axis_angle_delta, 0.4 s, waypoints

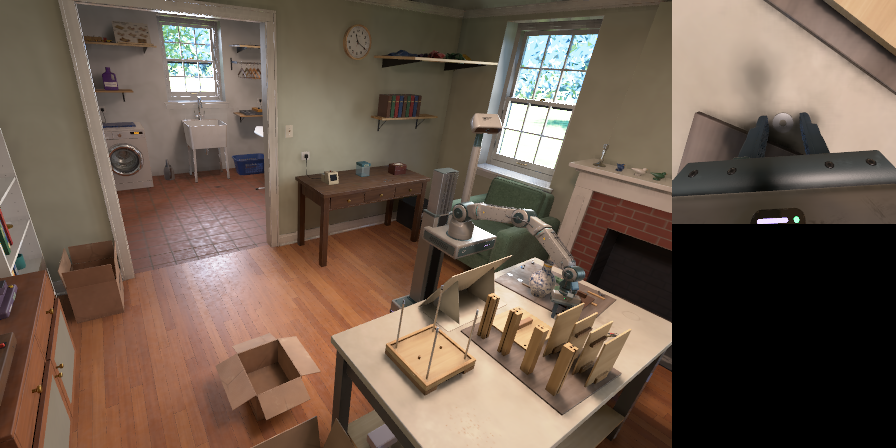R 768 -63 14, 9 -13 -99, -80 -60 1, 38. Base. Camera 1417 -1685 1062, -79 46 -42, 48 88 5

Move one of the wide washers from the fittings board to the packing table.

position: 0.0 0.0 2.9; rotation: -0.35 0.93 0.09 0.3; gripper: 3.8
base: 0.0 0.0 0.0
